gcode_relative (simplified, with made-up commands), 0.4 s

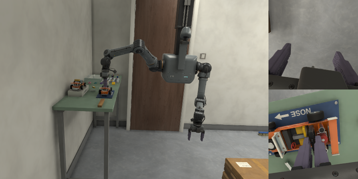R 241 -688 949, 0 0 -100, 100 5 0, 12. L 450 107 583, 0 0 -100, 0 -100 0, 94. Base. Camera 1813 -384 1325, -97 -3 -25, -4 100 5

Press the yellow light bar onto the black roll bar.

T1 G91 G1 X-2.2 Y-0.8 Z20.1 A0.0 B0.0 C-1.0 S21.6
